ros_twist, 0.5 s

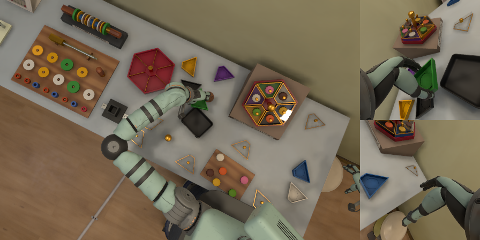R 476 -333 148, -1 0 -100, 92 39 -1, 81, tips 13 -10 103, 18 89 104, 3 90 105. L 506 349 114, 0 0 -100, -70 72 0, 60, tips 13 -2 105, 20 -75 105, 6 -75 105. Base. Camera 219 320 1279, 15 5 -99, 45 -89 2

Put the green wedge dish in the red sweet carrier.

right_twist: {linear: {x: 0.000, y: 0.001, z: 0.000}, angular: {x: 0.00, y: 0.00, z: 0.00}}
right_gripper: {position: 0.081}
right_thumb: {thumb_x: 0.000, thumb_y: 0.000, thumb_z: 0.000}
right_index: {index_x: 0.000, index_y: 0.000, index_z: 0.000}
right_middle: {middle_x: 0.000, middle_y: 0.000, middle_z: 0.000}
left_twist: {linear: {x: 0.075, y: 0.230, z: -0.001}, angular: {x: -0.01, y: 0.02, z: 1.16}}
left_gripper: {position: 0.045}
left_thumb: {thumb_x: 0.000, thumb_y: 0.000, thumb_z: 0.000}
left_index: {index_x: 0.000, index_y: 0.000, index_z: 0.000}
left_middle: {middle_x: 0.000, middle_y: 0.000, middle_z: 0.000}
cmd_vel: {linear: {x: 0.000, y: 0.000}, angular: {z: 0.000}}
